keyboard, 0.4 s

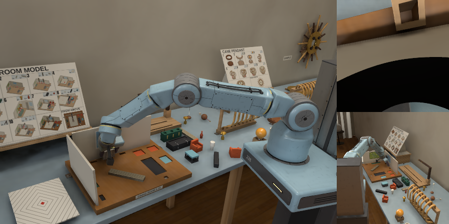R -237 672 1044, -27 89 38, 81 0 58, 55. Base. Camera 702, 3 40 92, 100 -7 0

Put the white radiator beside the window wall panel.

> z10
